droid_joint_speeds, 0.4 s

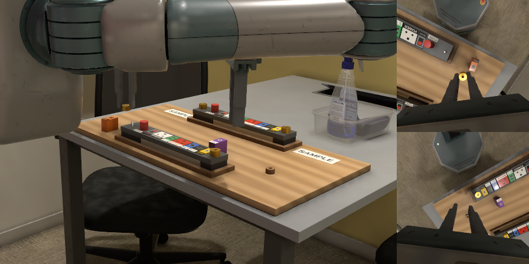R joints 93 38 -87 126 -85 93 120, 472 -139 164, 0 0 -100, 52 86 0, 34. L joints 86 64 -91 128 85 -88 105, 468 326 94, 0 1 -100, -66 75 0, 23. Torso joints 621. Camera -299 -988 497, 59 75 -30, 79 -61 2

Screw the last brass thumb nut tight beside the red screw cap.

[0.01, 0.00, 0.01, 0.00, 0.01, 0.00, 0.00, 0.74, 0.00, -0.25, -0.01, 0.22, -0.02, 0.00, 1.79, 0.86, -0.005]
